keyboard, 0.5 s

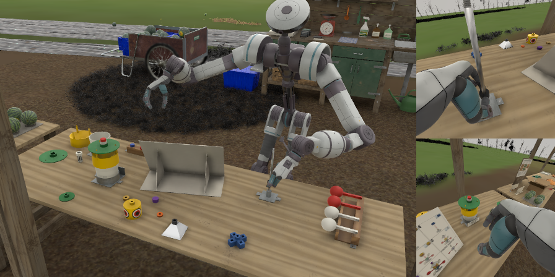R -273 743 1882, 6 93 -37, -99 1 -14, 50, tips 21 23 153, 30 93 154, 6 93 154. L 319 1006 1510, -38 90 19, 42 -1 91, 11, tips 25 -36 133, 26 -79 135, 9 -56 80. Base. Camera 1085, 1 45 89, 100 -1 0

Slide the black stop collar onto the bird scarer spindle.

L> f32 w1 x11 thumb 0 -2 -1 index 0 1 -1 middle 0 0 -1
